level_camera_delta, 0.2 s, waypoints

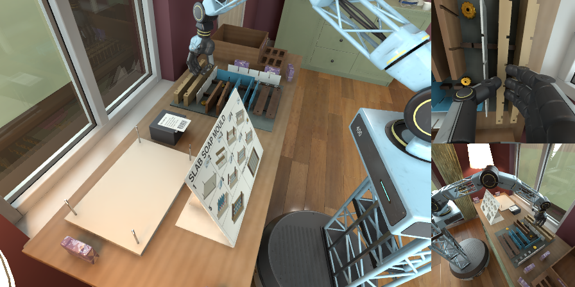R -42 620 1114, -7 100 3, -94 -8 32, 5, tips 0 -15 176, 30 13 178, 0 13 178, -30 13 178. Base. Camera 726, 4 72 70, 100 -6 0

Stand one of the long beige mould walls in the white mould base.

R498505505498500495501t500499500i500500500m500501500r500501500 B500500500
